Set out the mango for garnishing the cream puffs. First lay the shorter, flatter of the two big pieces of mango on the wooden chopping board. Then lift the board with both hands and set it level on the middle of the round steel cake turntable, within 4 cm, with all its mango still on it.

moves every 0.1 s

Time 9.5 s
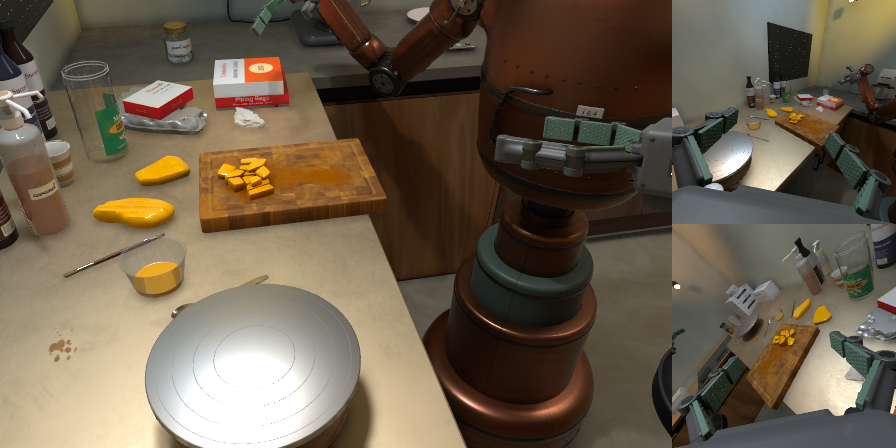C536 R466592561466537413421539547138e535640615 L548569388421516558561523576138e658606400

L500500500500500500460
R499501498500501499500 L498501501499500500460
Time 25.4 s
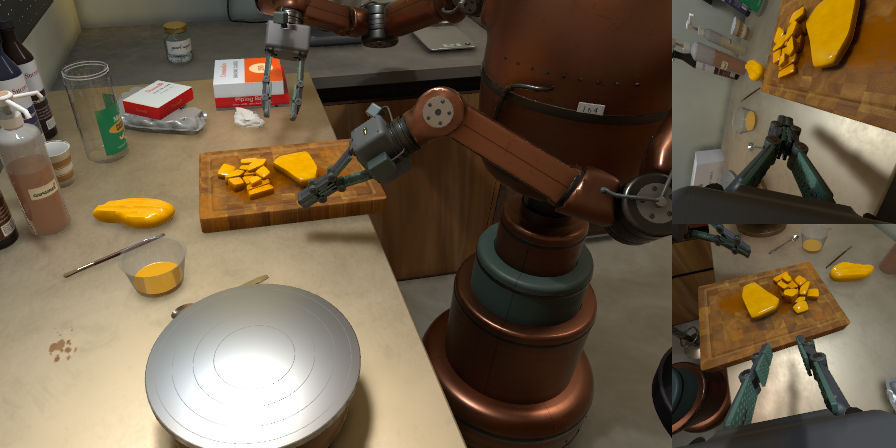C536 R467628531492574434402482491044e527615631 L485632453420560500559580512000e619625431

R500516502499487503500 L500503508e498502504
R501511500499491502500 L500502505
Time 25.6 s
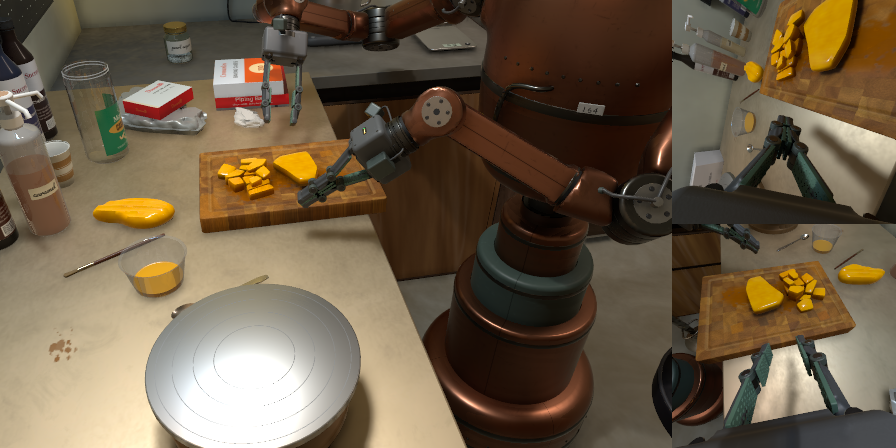C536 R467631531496574432403480484044e528617630 L485633454420560500559580512000e618625432

R501506500
hold
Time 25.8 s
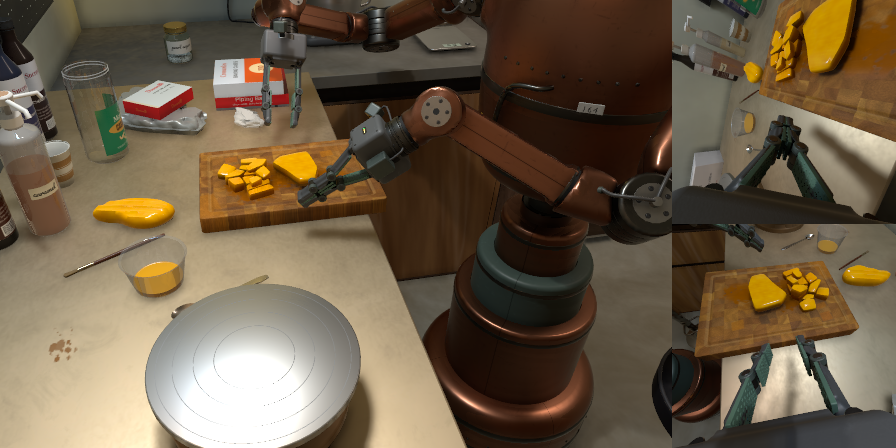C536 R467632531498573432404480481044e528617630 L485633455420560500559580512000e618625432

hold
hold
R499507499 L499508500
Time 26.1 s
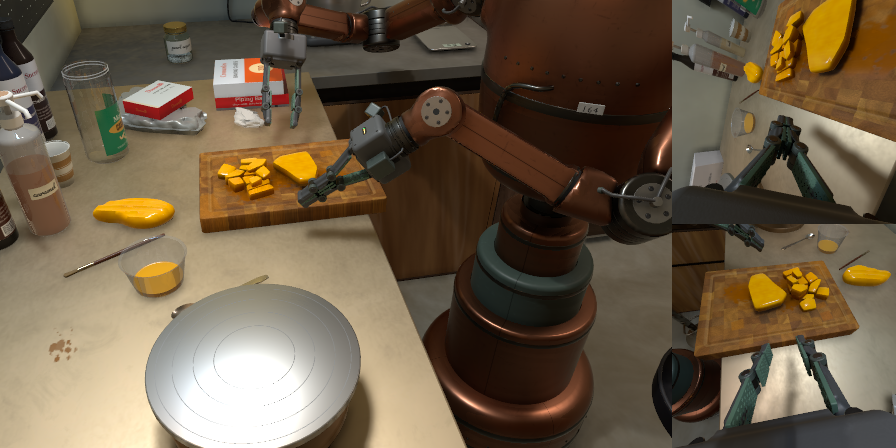C536 R467632531498573432404480481044e528617630 L485633455420560500559580512000e618625432

R497515499 L497516500
R495525499 L495525500
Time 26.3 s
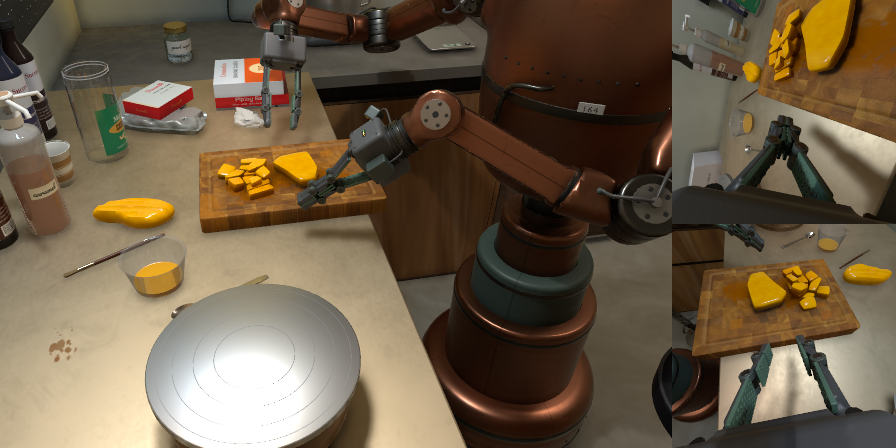C536 R467634531498574432404479481044e528618630 L485635455420560500559580512000e618626433

R494529499 L494528500
R495527499 L495527500e502509507
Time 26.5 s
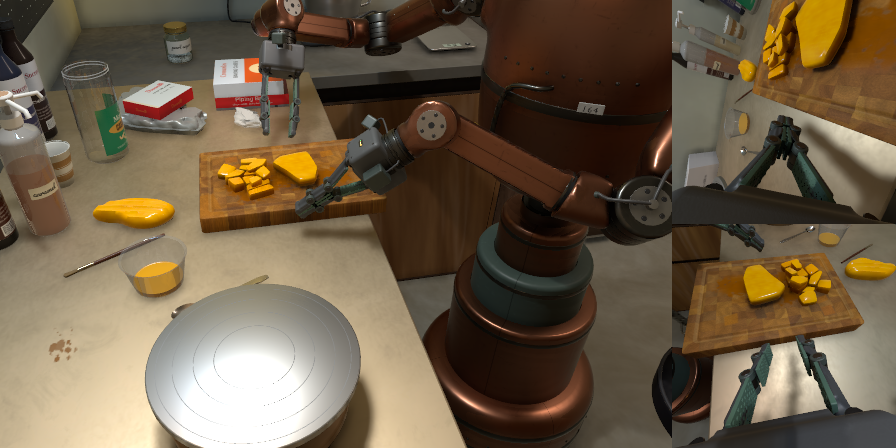C536 R466638530498574432404480481044e529620629 L484639454420560500559580512000e619628434

R498522498 L497522501e502507505
R500513493 L498514506e500505506
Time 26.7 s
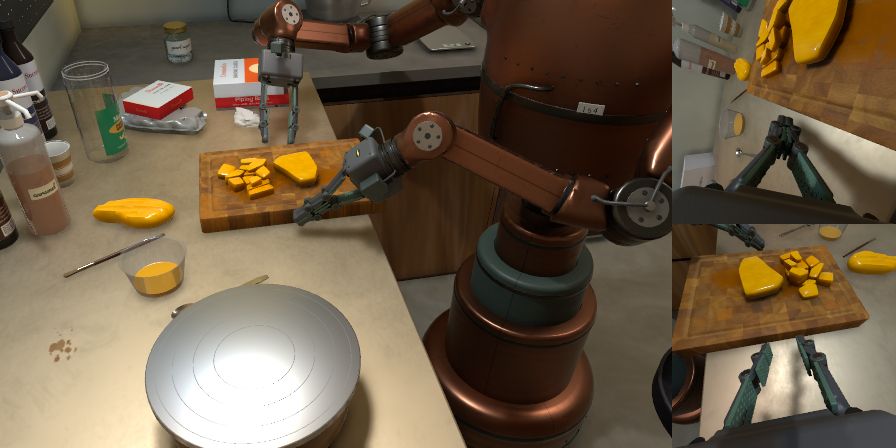C536 R465644530498573432404480481044e530622628 L482645455420560500559580511000e619629435

R503507488 L498507512e497504508
R503501485 L497501519e494503511
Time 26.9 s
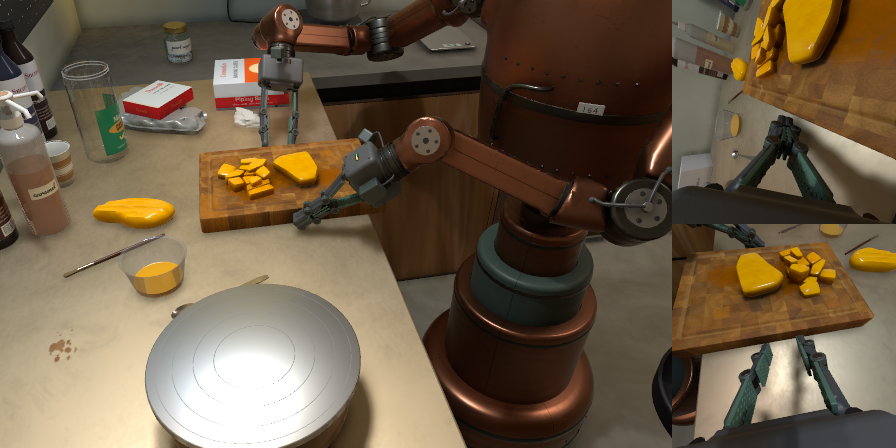C536 R465645528498573432404480481044e530623627 L482646456420560500559580512000e619630437

R503500486 L496500522e492502512
R503498488 L496498522e491502512
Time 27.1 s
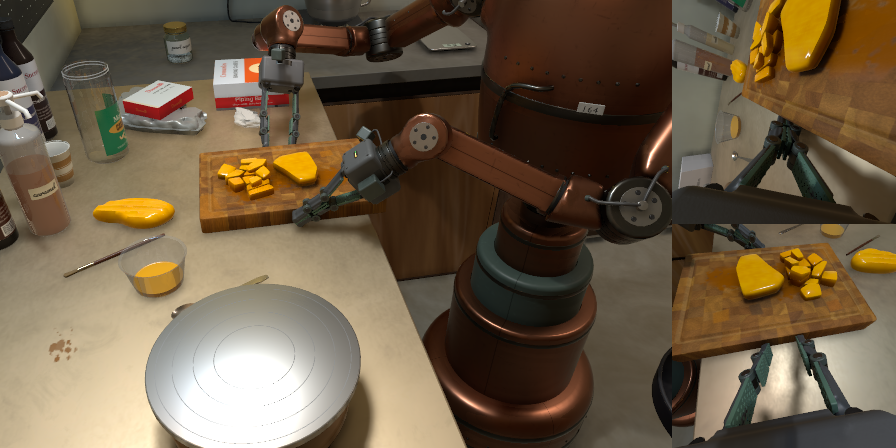C536 R465645527497574433404480481045e529623627 L482646458420560498559580512000e618631438

R504497485 L495497527e490501512
R504492485 L495492528e490499509
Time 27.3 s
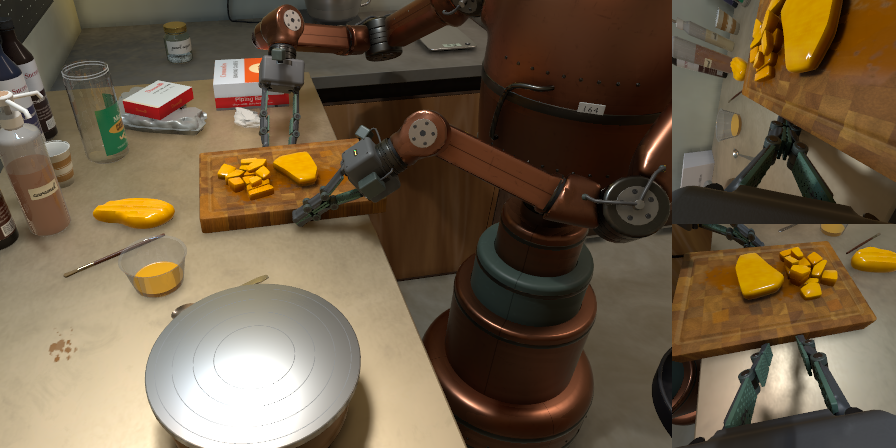C536 R465645527497575434404480481045e528622627 L482646458420560495559580512000e617631439

R504486485 L494486528e490495505
R504479485 L494479528e490492502
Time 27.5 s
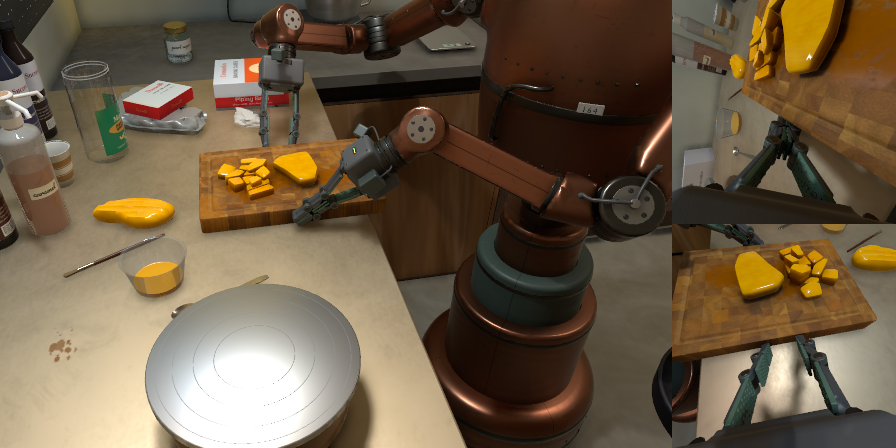C536 R465645527497576435404480481045e527621627 L482646458421561493560579512000e616631440

R504474485 L495473527e491491500
R505475485 L497471528e493492500
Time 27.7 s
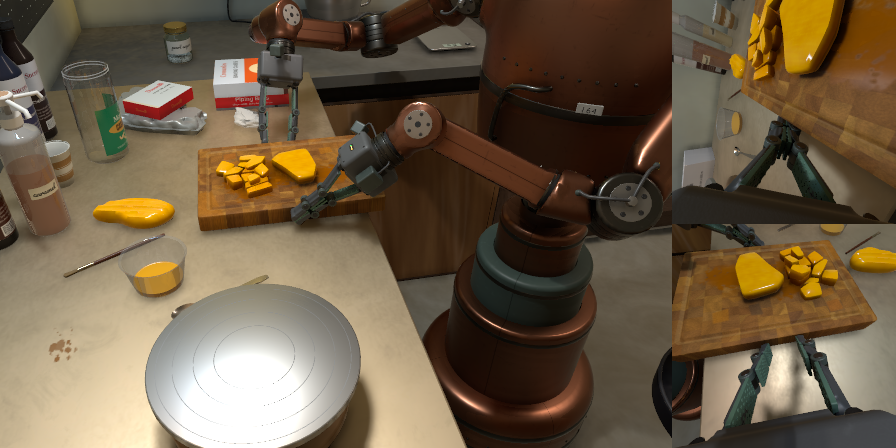C536 R465642527497577436404481481045e526619627 L481644458422562493561578512000e615629439

R505480485 L497475528e494495501
R505486485 L497481527504506504500e495497502
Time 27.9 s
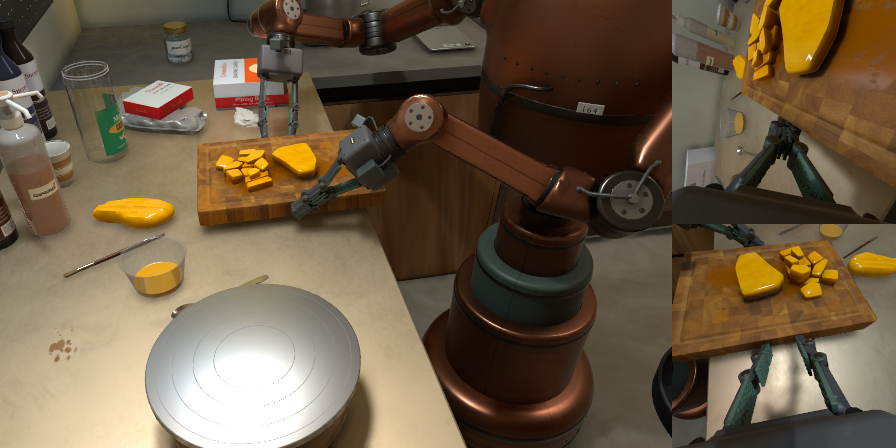C536 R465639527497577436404481481045e525618627 L481642458422562493561578512000e614628439

hold
hold
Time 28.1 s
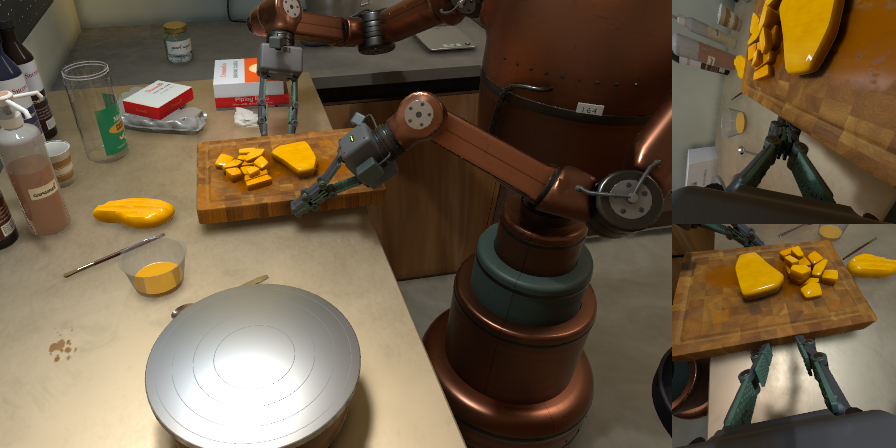C536 R465639527497577436404481481045e524618627 L481641458422562492561578513000e614628439

L497487528
hold
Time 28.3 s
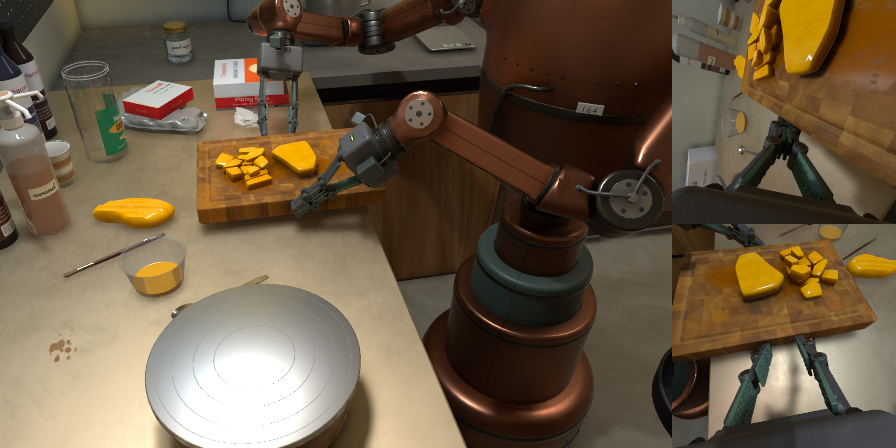C536 R465638527497577436404481481045e524618627 L481641458422562492561578512000e614628439

hold
Le498507511
Le498513520
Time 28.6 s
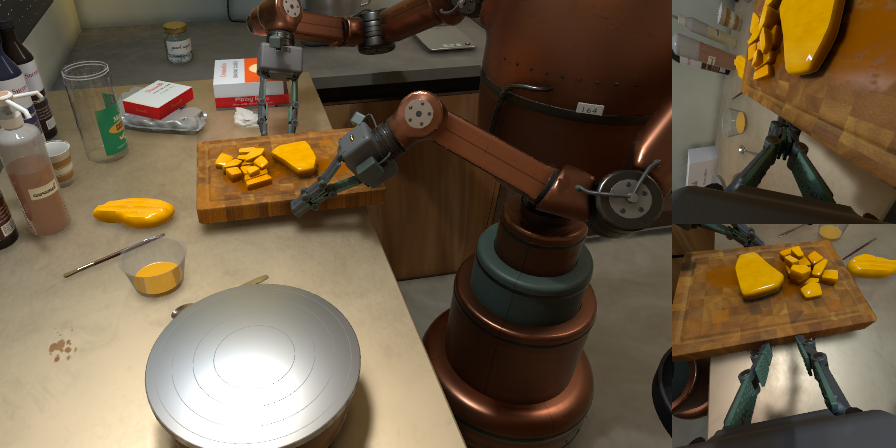C536 R465639527497577436404481481045e524618627 L481641458422562492561578512000e614628439

Le497517526
R505488485 L496483528
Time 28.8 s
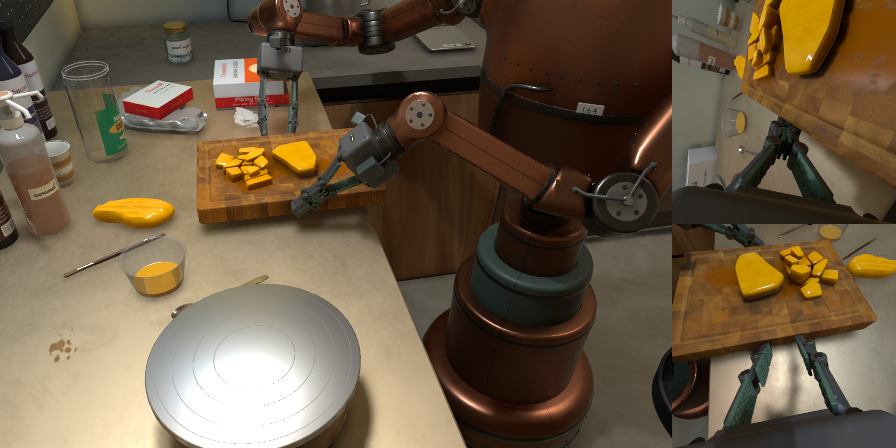C536 R465639527497577436404481481045e524618627 L481641458422562492561578512000e614631443

R505482485 L496477528
R504472484 L496466527
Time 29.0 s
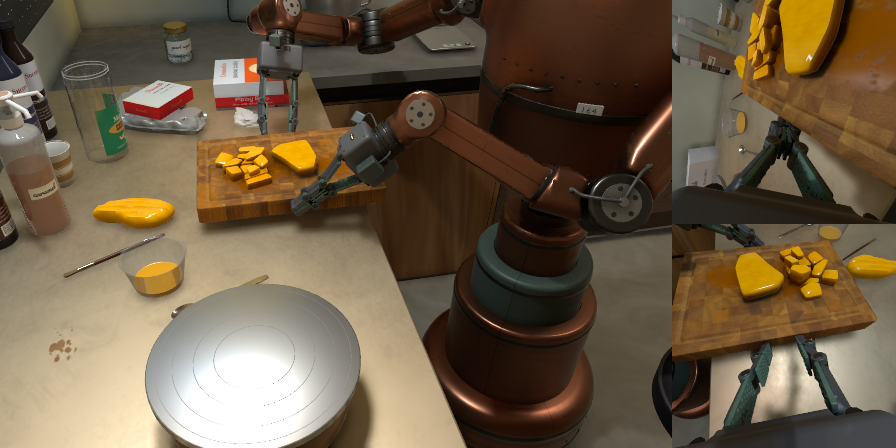C536 R465637527497577436404481481045e524617628 L481640458422562492561578513000e613632445

R504463484495498501500 L498456527
R502452481494497501500 L499446525504505504500
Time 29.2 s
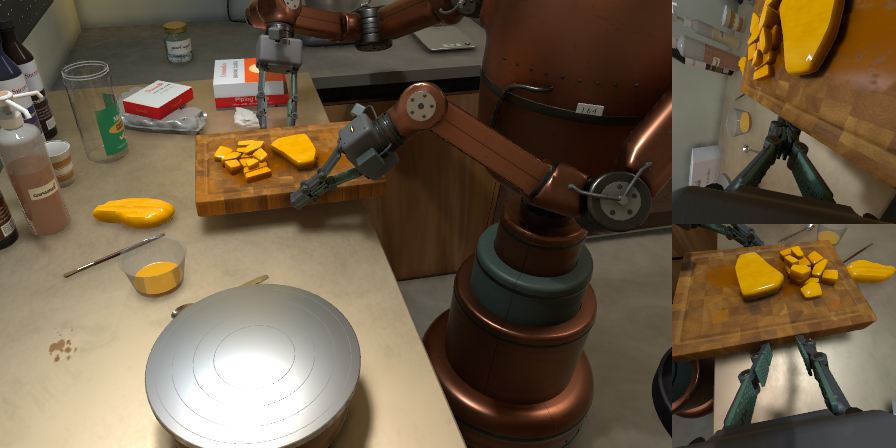C536 R465633527498577436404481481045e522615628 L481635458422562492561578513000e612630444

R501445477494496500500 L500438522504503504500
R500450461494495500500 L500445506504502504500
